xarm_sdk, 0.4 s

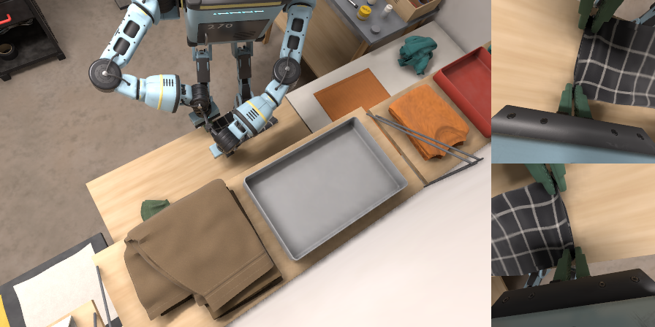R 388 -134 775, 12 16 -98, 36 -93 -10, 10. L 494 -91 775, -24 1 -97, -37 92 10, 6. Base. Camera 994 -219 1988, -33 16 -93, 18 98 10
right.set_servo_cartesian([387.9, -133.5, 774.8, -174.0, -9.7, 20.4])
right.set_gripper_position(77)
left.set_servo_cartesian([493.7, -91.4, 775.0, 174.2, -12.5, -156.7])
left.set_gripper_position(50)
base.move(0.0, 0.0, 0.0)

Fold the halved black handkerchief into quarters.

right.set_servo_cartesian([384.7, -128.3, 771.7, -172.0, -9.6, 20.2])
right.set_gripper_position(37)
left.set_servo_cartesian([492.3, -86.1, 771.0, 172.1, -12.4, -156.3])
left.set_gripper_position(16)
base.move(0.0, 0.1, 0.0)
